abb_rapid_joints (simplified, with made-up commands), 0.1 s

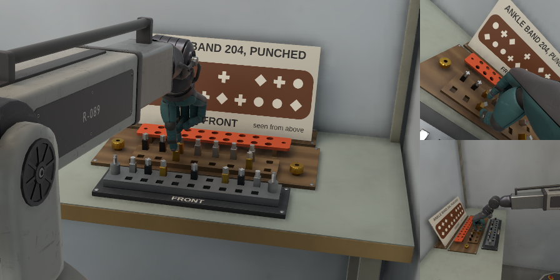R joints -17 81 146 3 -45 -6, 739 238 55, 0 -1 -100, 93 37 0, 9, tips 15 28 122, 15 68 123, 6 36 86, -9 31 79, -18 32 70. Torso joints 696. Base. Camera -280 -465 604, 78 48 -41, 53 -84 3
MoveAbsJ [-17.2,81.4,145.7,3.4,-44.6,-6.0], v10, fine, tool0;
g_MoveTo 8.9;
Set_thumb [14.9,28.0,121.7];
Set_index [15.0,67.7,122.9];
Set_middle [5.8,36.0,86.4];
Set_ring [-8.7,31.2,78.5];
Set_little [-18.3,32.4,70.0];
Set_torso [696.3];
Set_base [0.0,0.0,0.0];

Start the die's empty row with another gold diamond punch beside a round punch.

MoveAbsJ [-17.2,80.1,147.7,3.7,-43.1,-6.3], v80, fine, tool0;
g_MoveTo 8.6;
Set_thumb [14.8,27.6,121.8];
Set_index [15.1,68.4,122.8];
Set_middle [6.3,35.4,86.0];
Set_ring [-8.9,31.2,77.7];
Set_little [-18.1,32.5,70.4];
